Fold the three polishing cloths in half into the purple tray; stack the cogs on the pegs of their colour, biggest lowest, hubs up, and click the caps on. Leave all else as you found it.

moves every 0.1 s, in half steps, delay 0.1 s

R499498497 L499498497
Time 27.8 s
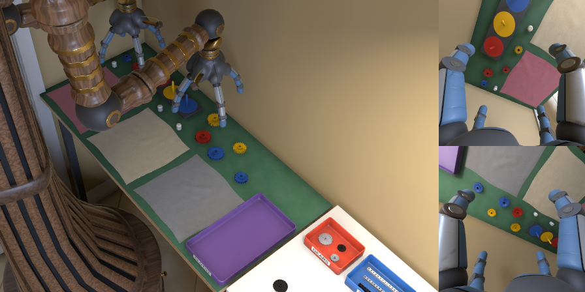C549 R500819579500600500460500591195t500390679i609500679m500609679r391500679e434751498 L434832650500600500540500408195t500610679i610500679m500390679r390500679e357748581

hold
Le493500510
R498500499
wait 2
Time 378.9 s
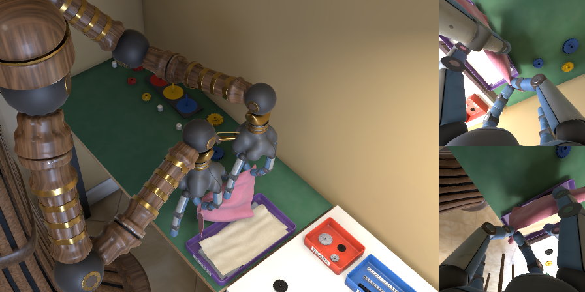C549 R495833491501600501582500443001t500494675i616500677m502515674r385500677e430790412 L532833520498600497421501561000t500511675i615500677m500492673r385500677e444768576

R477496525 L475496524
R476498526 L474498523
R474498525 L474500525
R475500524 L475502524
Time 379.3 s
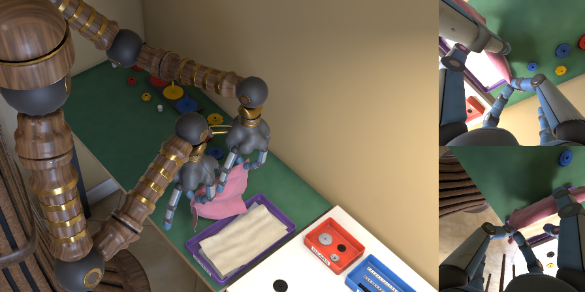C549 R491832495501600501582500443001t500494675i616500677m502515674r385500677e429790414 L527832524498600497421501561000t500511675i615500677m500492673r385500677e439771580

R475500524 L477500525
R474500525 L475500524
R474502525e505502507 L475500524
R475502524e506502505 L475502524
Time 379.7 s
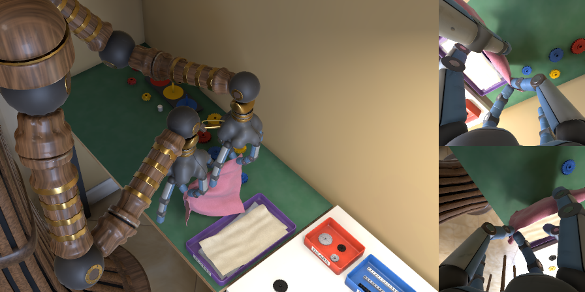C549 R485833501501600501582500443001t500494675i616500677m502515674r385500677e429791417 L522833530498600497421500561000t500511675i615500677m500492673r385500677e433775583

R479506521 L476506522
R480510519 L480510519
R481516516 L483516516
R488522512503500499500 L486522511
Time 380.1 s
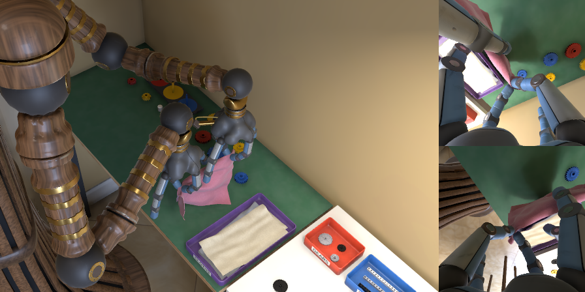C549 R481835506501600501582500443001t500494675i616500677m502515674r385500677e430791418 L517835535498600497421500561000t500511675i615500677m500492673r385500677e428778585

R493526505 L492526507
R496526500 L496528503
R500526496 L500528496
R503526493 L504526491
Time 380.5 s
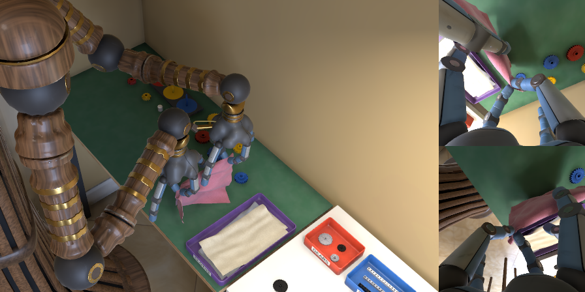C549 R480841507501600502582500443001t500494675i616500677m502515674r385500677e429791416 L516841536498600497421500561000t500511675i615500677m500492673r385500677e425780584

R508526488 L508524488
R511524487e505496489 L509522486
R512520484 L511518485
R514516480 L513514482
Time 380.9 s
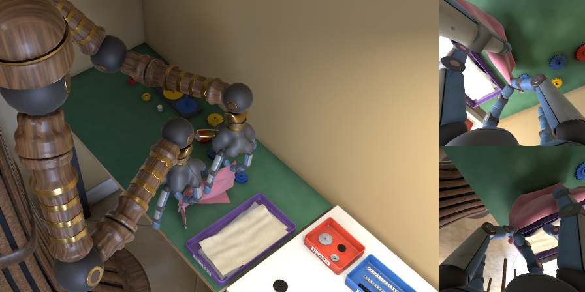C549 R482847504501600502582501443001t500494675i616500677m502515674r385500677e429790414 L519847533497600497421500561000t500511675i615500677m499492673r385500677e427779582

R517512479 L517512479
R517510479 L517510479
R517508479 L517508479
R517506479 L518506480
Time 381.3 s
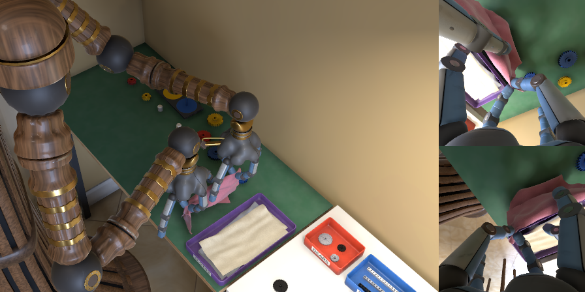C549 R486850499501600502582501443001t500494675i616500677m502515674r385500677e429789411 L523850528497600497421499561000t500511675i615500677m499492673r385500677e432777580

R518504477e506496492 L519502478
R520502476e508496493 L518500477
R519498478 L519496478
R518496480 L519496478
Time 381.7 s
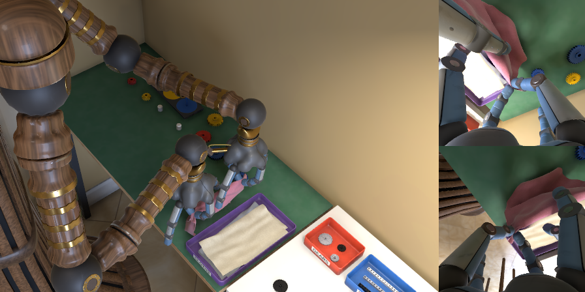C549 R491851494501600502582501443001t500494675i616500677m502515674r385500677e429788408 L528851523497600498421499561000t500511675i615500677m499492673r385500677e438773576

R518496480498500499500 L518494482
R516496481 L515494483
R511496487 L511496487
R506496492 L506496492
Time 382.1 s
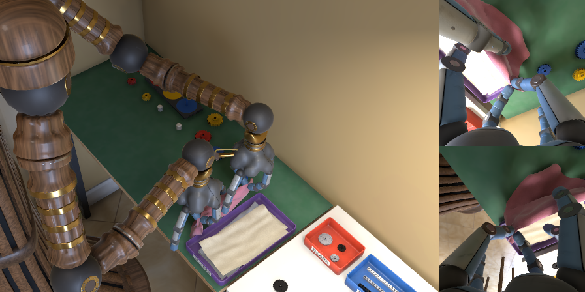C549 R495850489501600502582500443001t500494675i616500677m502515674r385500677e429788408 L532850519497600497421500561000t500511675i615500677m499492673r385500677e443770573

R502498496 L502498496
hold
hold
hold
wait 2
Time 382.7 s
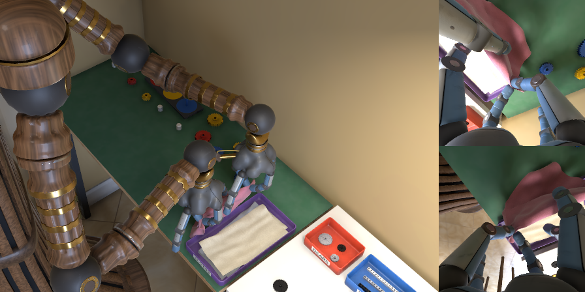C549 R496850489501600502582500443001t500494675i616500677m502515674r385500677e429788407 L533850518498600497421500561000t500511675i615500677m499492673r385500677e444769572

hold
hold
hold
hold
hold
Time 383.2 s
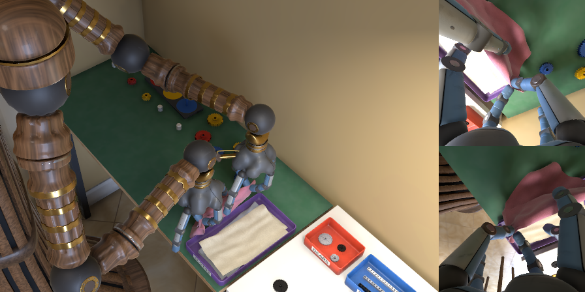C549 R496850489501600502582500443001t500494675i616500677m502515674r385500677e429788407 L533850518498600497421500561000t500511675i615500677m499492673r385500677e444769572

hold
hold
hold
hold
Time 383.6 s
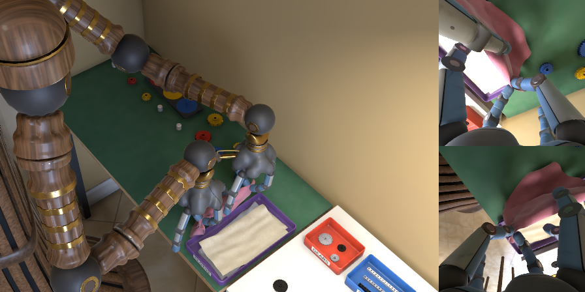C549 R496850489501600502582500443001t500494675i616500677m502515674r385500677e429788407 L533850518498600497421500561000t500511675i615500677m499492673r385500677e444769572

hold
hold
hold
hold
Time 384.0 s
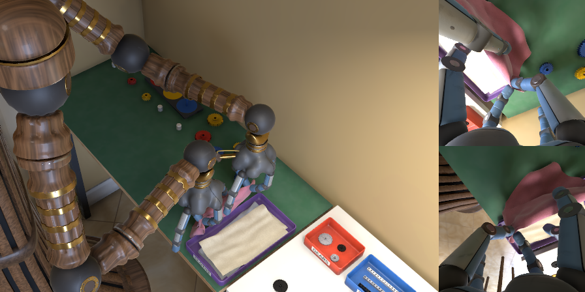C549 R496850489501600502582500443001t500494675i616500677m502515674r385500677e429788407 L533850518498600497421500561000t500511675i615500677m499492674r385500677e444769572

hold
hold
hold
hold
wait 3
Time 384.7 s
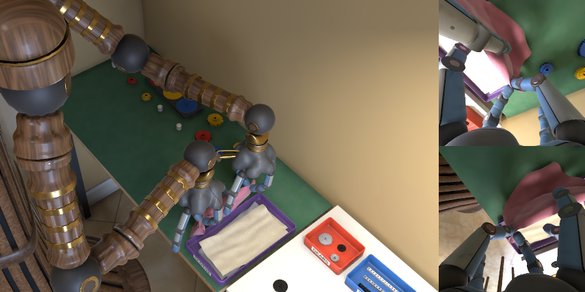C549 R496850489501600502582500443001t500494675i616500677m502515674r385500677e429788407 L533850518498600497421500561000t500511675i615500677m499492674r385500677e444769572

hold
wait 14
R501498498 L499498497
R504498495 L503500495
R508500493 L506500492
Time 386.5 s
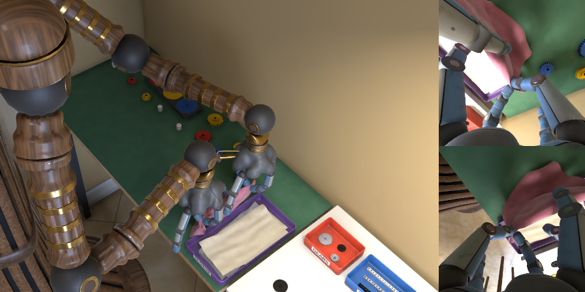C549 R497850488501600502582500443001t500494675i616500677m502515674r385500677e429788407 L533850517498600497421500561000t500511675i615500677m499492674r385500677e444769571

R511500490e507498499 L510500489
R511500490 L510498489
R509500491 L509498491
R505500494 L505500494
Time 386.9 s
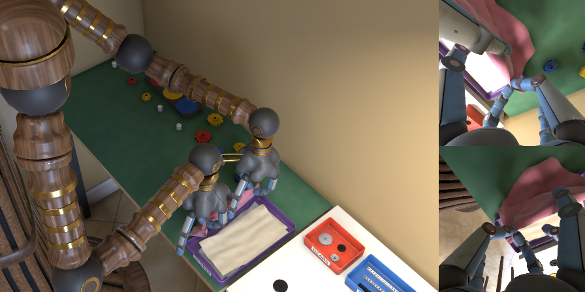C549 R499851486501600502582500443001t500494675i616500677m502515674r385500677e430787407 L536850515498600497421500561000t500511675i615500677m499492674r385500677e447766569

R504498497 L502500496
R501498498
L497496501
hold
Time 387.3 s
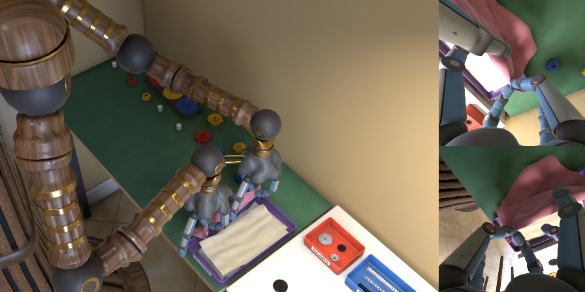C549 R501851485501600502582500443001t500494675i616500677m502515674r385500677e430787407 L537851514498600497421500561000t500511675i615500677m499492674r385500677e448765567

hold
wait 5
B502493500
B506480500
B509468500
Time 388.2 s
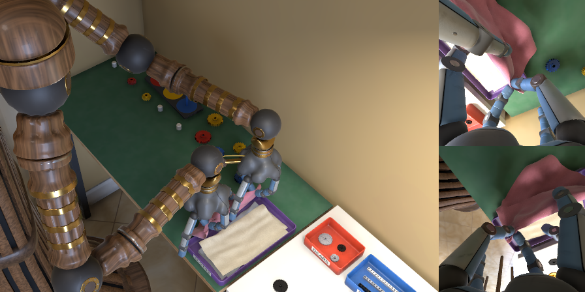C549 R501850485501600501582500443001t500494675i616500677m502515674r385500677e430787406 L537850513498600497421500561000t500511675i615500677m499492674r385500677e449766567

B511462500
B512461500
B510467500
B506480500
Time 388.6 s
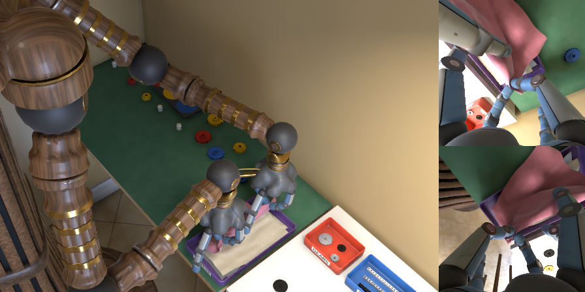C549 R512851471501600502582500443001t500494675i616500677m502515674r385500677e441787394 L548851500498600497421500561000t500511675i615500677m499492674r385500677e459765554

hold
hold
hold
hold
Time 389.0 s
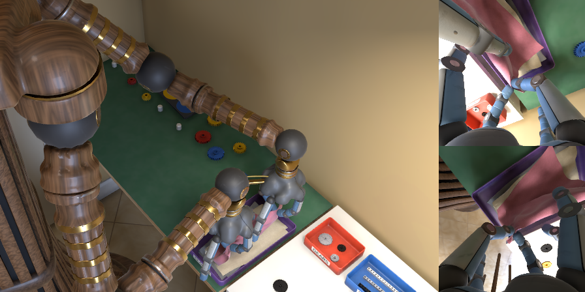C549 R516851467501600502582500443001t500494675i616500677m502515674r385500677e444787390 L552851496498600497421500561000t500511675i615500677m499492674r385500677e462766551

hold
hold
hold
hold
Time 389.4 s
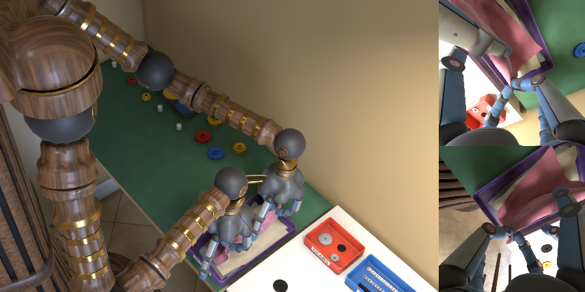C549 R515851468501600502582500443001t500494675i616500677m502515674r385500677e444787390 L551851497498600497421500561000t500511675i615500677m499492674r385500677e463765550

hold
hold
hold
hold
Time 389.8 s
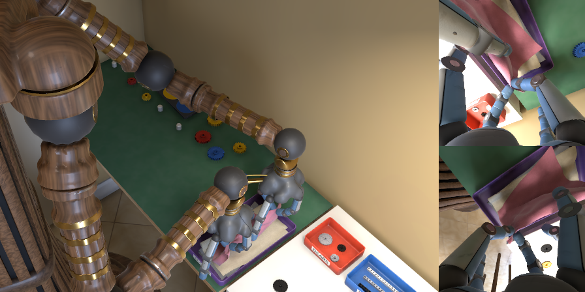C549 R515851468501600502582500443001t500494675i616500677m502515674r385500677e444787390 L551851497498600497421500561000t500511675i615500677m499492674r385500677e463766551

hold
hold
R497506501e501510503 L497506501e504504497
R497522501e501524503 L496520503e504520497
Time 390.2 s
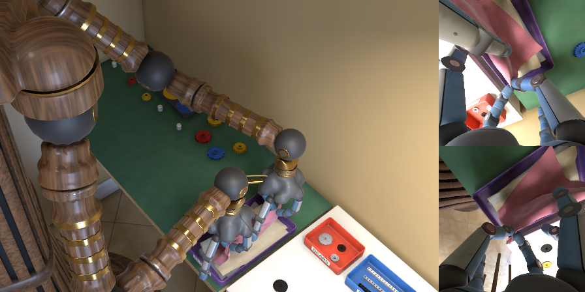C549 R515851468501600502582500443001t500494675i616500677m502515674r385500677e444787390 L551851497498600497421500561000t500511675i615500677m499492674r385500677e463765550

R497534501e500538504 L497534501e504532497
R497538501e500542504 L497538501e504536497
R497532501e503538504 L497530501e504532497
R497516501e503524504 L497516501e504518497
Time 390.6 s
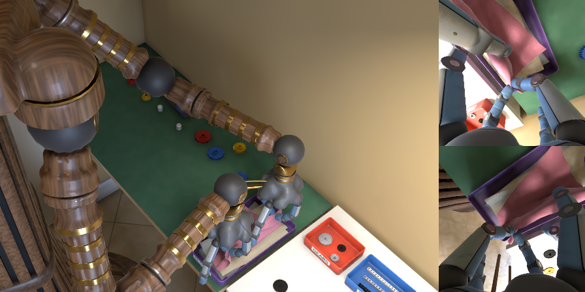C549 R515858468501600502582500443001t500494675i616500677m502515674r385500677e444794390 L551858497498600497421500561000t500511675i615500677m499492674r385500677e463772550

hold
hold
hold
hold
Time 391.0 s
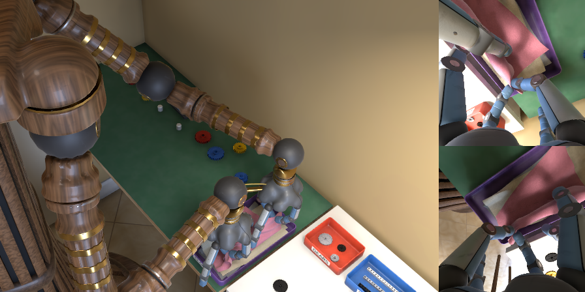C549 R515860468501600502582500443001t500494675i616500677m502515674r385500677e444797390 L551860497498600497421500561000t500511675i615500677m499492674r385500677e463775550

hold
hold
R496494503 L496492505
R492486507 L492486507
R489480510 L489480510
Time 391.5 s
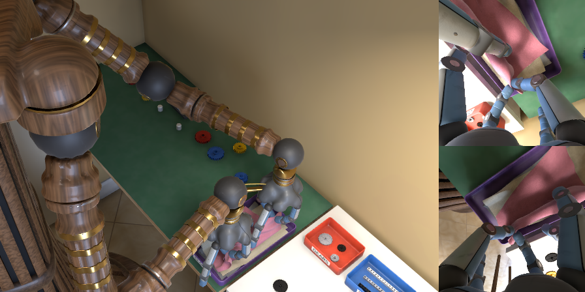C549 R515860468501600502582500443001t500494675i616500677m502515674r385500677e444797390 L551860497498600497421500561000t500511675i615500677m499492674r385500677e462775551

R488476512 L488476512
R488476512 L487476514
R487476514 L487476514
R486476515 L486476515
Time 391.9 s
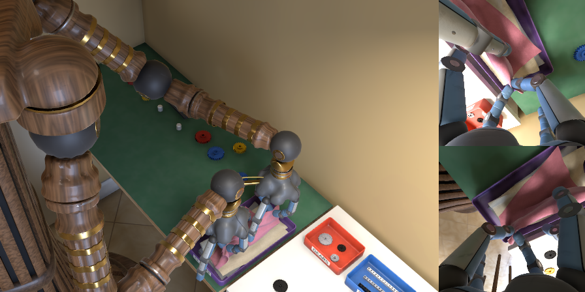C549 R513855470501600502582500443001t500494675i616500677m502515674r385500677e444797391 L549855499498600497421500561000t500511675i615500677m499492674r385500677e460777554

R484478515 L486478515
R483482516e508504511 L485482517
R482484518e508504511 L484484519
R484484519e505504513 L482484520
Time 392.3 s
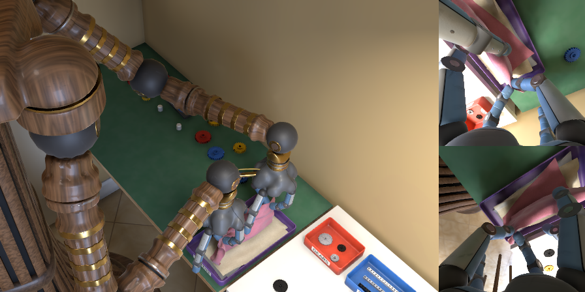C549 R510850474501600502582500443001t500494675i616500677m502515674r385500677e444798393 L546850503498600497421500561000t500511675i615500677m499492674r385500677e457779557

R483482521500498500500 L482482520
R482484520 L482484520
R482486520 L482484518
R482486518 L483486516
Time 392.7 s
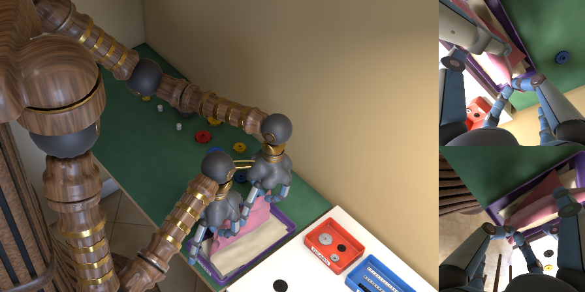C549 R507847478501600502582500443001t500494675i616500677m502515674r385500677e445799395 L543847507498600497421500561000t500511675i615500677m499492674r385500677e453782561

R486486515 L485488517
R489490513 L488490512
R491492509 L491492509
hold
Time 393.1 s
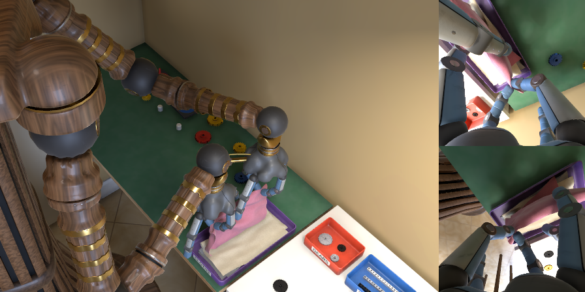C549 R504844481501600502582500443001t500494675i616500677m502515674r385500677e445800398 L540844510498600497421500561000t500511675i615500677m499492674r385500677e450783563

hold
R497500501
hold
hold
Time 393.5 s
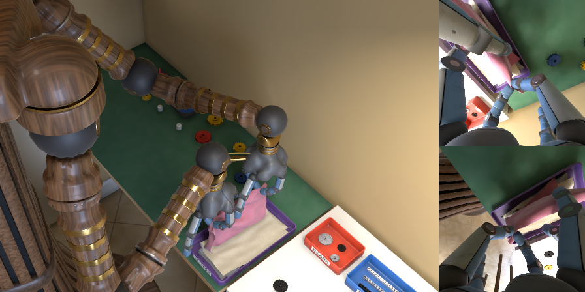C549 R504844482501600502582500443001t500494675i616500677m502515674r385500677e445800398 L540844511498600497421500561000t500511675i615500677m499492674r385500677e450783563

hold
hold
hold
R497496501 L497496501
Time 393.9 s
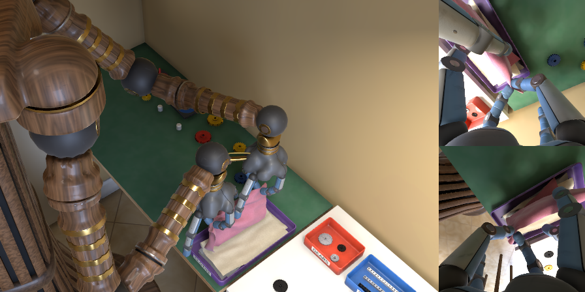C549 R504844482501600502582500443001t500494675i616500677m502515674r385500677e445800398 L540844511498600497421500561000t500511675i615500677m499492674r385500677e450783563

R497488501e504490502 L497488501e505486504
R497474501e504474502 L497474501e505470504
R497460501e502464505 L497458501e504460502
R497450501e500462509 L497448501e504458500
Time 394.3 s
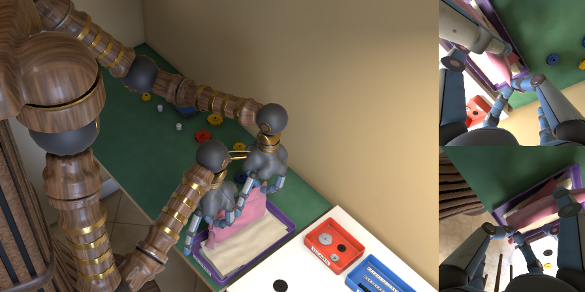C549 R504841482501600502582500443001t500494675i616500677m502515674r385500677e445797398 L540841511498600497421500561000t500511675i615500677m499492674r385500677e451780564

R497450501e500462509 L497450501e504458500
R497456501e501462507 L497458501e504458500
R497460501e500462504 L497460501e503458499
R497460501e500462504 L497460501e503458499
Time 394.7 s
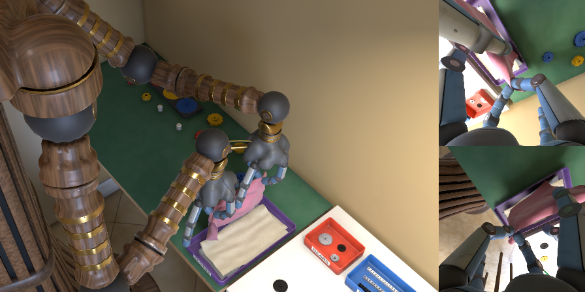C549 R504831482501600502582500443001t500494675i616500677m502515674r385500677e445789399 L540831511498600497421500561000t500511675i615500677m499492674r385500677e451771564

R497460501e500462504 L496460500e502458501
R497466501e502460501 L495466502e502460501
R497478501e503466499 L496478503e501466498
hold
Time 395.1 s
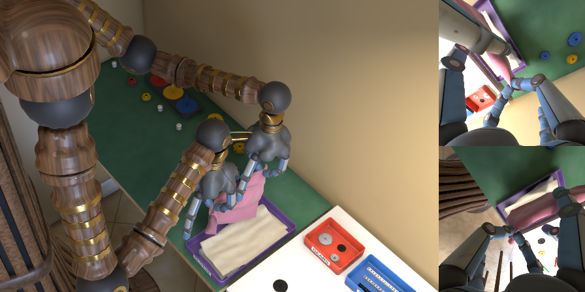C549 R504822482501600502582500443001t500494675i616500677m502515674r385500677e445779398 L540822511498600497421500561000t500511675i615500677m499492674r385500677e451762564

hold
hold
hold
hold
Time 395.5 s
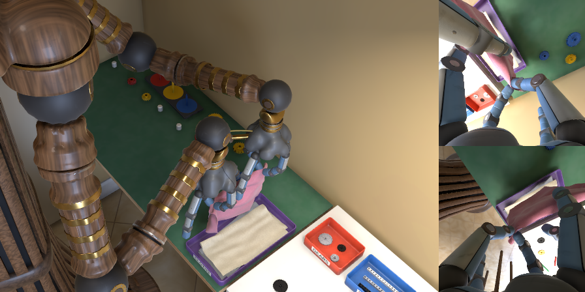C549 R504822482501600502582500443001t500494675i616500677m502515674r385500677e445777398 L540822511498600497421500561000t500511675i615500677m499492674r385500677e450761564

hold
hold
hold
hold
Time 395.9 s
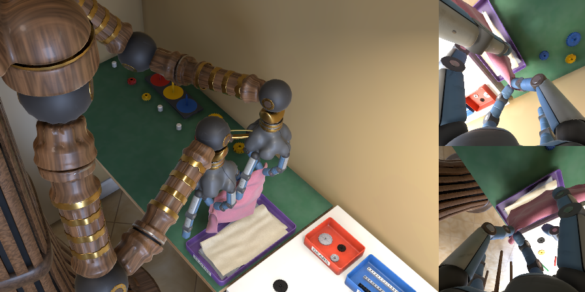C549 R504822482501600502582500443001t500494675i616500677m502515674r385500677e445777398 L540822511498600497421500561000t500511675i615500677m499492674r385500677e450761564

hold
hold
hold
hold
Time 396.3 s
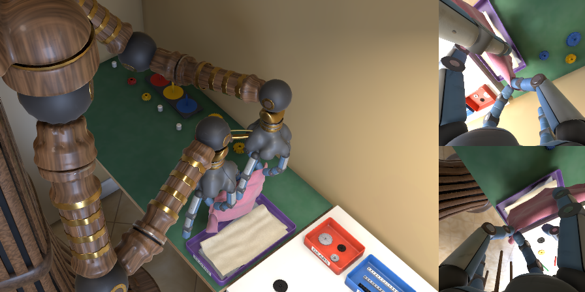C549 R504822482501600502582500443001t500494675i616500677m502515674r385500677e445777398 L540822511498600497421500561000t500511675i615500677m499492674r385500677e450761564

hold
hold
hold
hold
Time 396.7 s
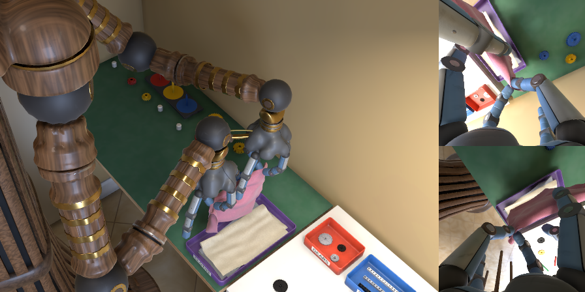C549 R504822482501600502582500443001t500494675i616500677m502515674r385500677e445777398 L540822511498600497421500561000t500511675i615500677m499492674r385500677e450761564

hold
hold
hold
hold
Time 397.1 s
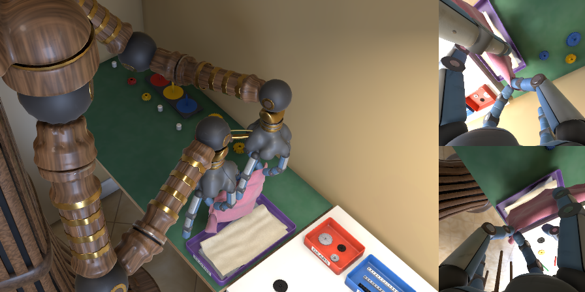C549 R504822482501600502582500443001t500494675i616500677m502515674r385500677e445777398 L540822511498600497421500561000t500511675i615500677m499492674r385500677e450761564

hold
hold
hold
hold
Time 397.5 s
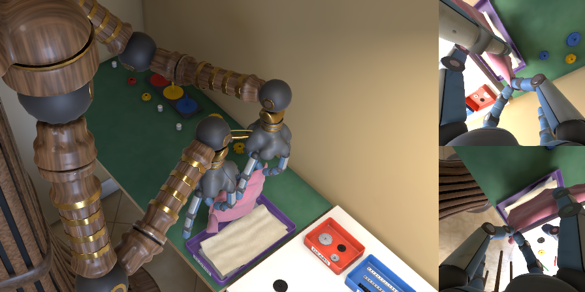C549 R504822482501600502582500443001t500494675i616500677m502515674r385500677e445777398 L540822511498600497421500561000t500511675i615500677m499492674r385500677e450761564

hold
R495504502 L495496502
R493508505 L494492504
R492512507 L493490505500498500500
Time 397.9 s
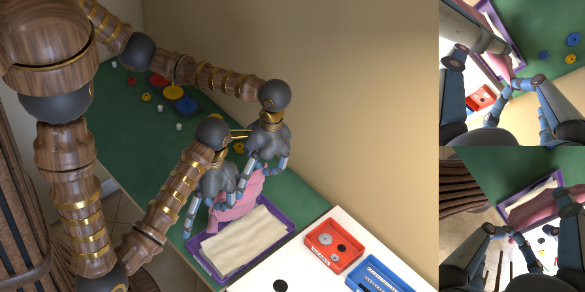C549 R503822482501600502582500443001t500494675i616500677m502515674r385500677e445777398 L539821511498600497421500561000t500511675i615500677m499492674r385500677e450761564

R491516509 L491490509
R491518509 L489490510
R489518508 L489490508
R489518508 L490492506
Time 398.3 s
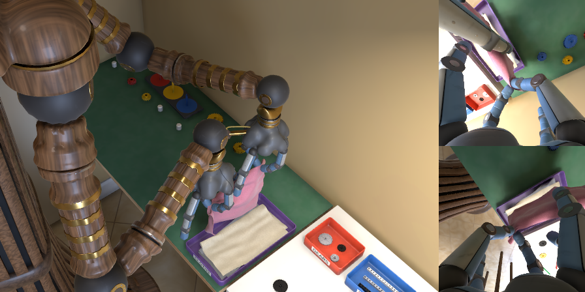C549 R502826484501600501582500443001t500494675i616500677m502515674r385500677e445777398 L538819512498600497420500561000t500511675i615500677m499492674r385500677e449762565

R493518510 L490496506
R494516508 L490498506
R494514508 L490500506
R495510506
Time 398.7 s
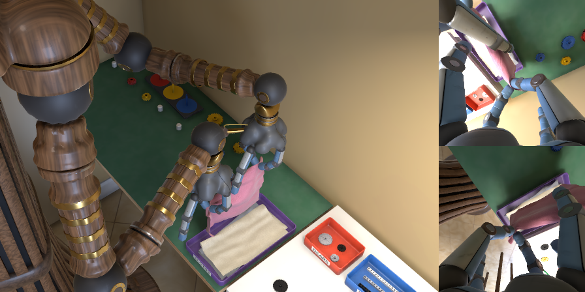C549 R501831485501600501582500443001t500494675i616500677m502515674r385500677e445778398 L536819514498600497421500561000t500511675i615500677m499492674r385500677e447763565

R496506505 L494500504
hold
R497500501
Re505500503
